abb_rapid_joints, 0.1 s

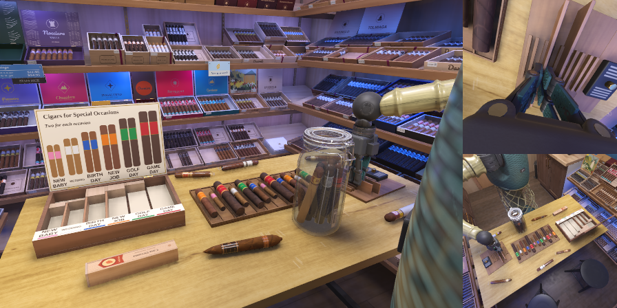R joints 98 94 64 112 83 74 -151, 517 -624 794, -1 0 -100, -17 -99 0, 4. Torso joints 632. Base. Camera 156 228 1189, 70 -62 -36, -66 -76 1
MoveAbsJ [98.1,93.5,64.2,112.0,82.7,74.2,-150.5], vmax, fine, tool0;
g_MoveTo 4.3;
Set_torso [632.2];
Set_base [0.0,0.0,0.0];

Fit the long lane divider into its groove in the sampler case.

MoveAbsJ [99.6,94.3,65.5,112.9,83.4,76.9,-150.6], vmax, fine, tool0;
g_MoveTo 0.0;
Set_base [-0.1,0.0,0.0];
